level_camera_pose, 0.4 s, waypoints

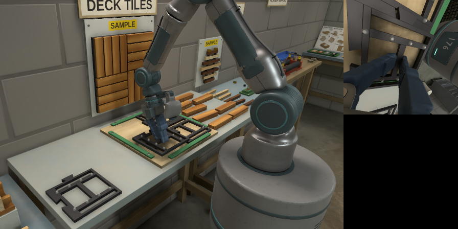R -2 539 904, 28 93 -25, 70 -38 -61, 13. Base. Camera 582, 2 43 90, 100 -5 0
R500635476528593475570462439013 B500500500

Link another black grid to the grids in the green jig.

R499636476528593475570462439008
